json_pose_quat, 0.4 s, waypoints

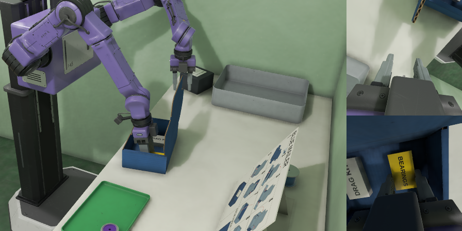R 525 -188 789, 20 5 -98, 22 -98 0, 44. L 519 114 916, 5 1 -100, -92 -39 -5, 44. Base. Camera 1028 -1306 1670, -30 81 -51, 92 39 7
{"right": {"position": [0.525, -0.188, 0.789], "rotation": [0.012, -0.988, -0.111, -0.104], "gripper": 0.044}, "left": {"position": [0.519, 0.114, 0.916], "rotation": [0.017, -0.833, 0.553, -0.020], "gripper": 0.044}, "base": [0.000, 0.000, 0.000]}

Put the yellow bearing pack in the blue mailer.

{"right": {"gripper": 0.068}}
